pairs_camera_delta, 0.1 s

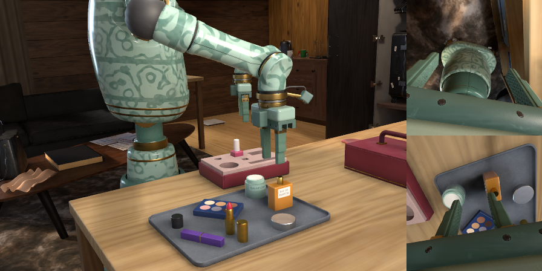R 164 48 927, 6 97 24, 43 19 -88, 43. L 149 -74 1446, 5 97 24, 2 24 -97, 110. Base. Camera 394, -5 -97 -24

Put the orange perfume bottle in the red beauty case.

R: position x=+9 y=+22 z=-29 rotation rx=-0.3 ry=+0.0 rz=-0.1 | L: position x=+0 y=+0 z=+0 | base forward=+0 left=+0 turn_left=+0.0
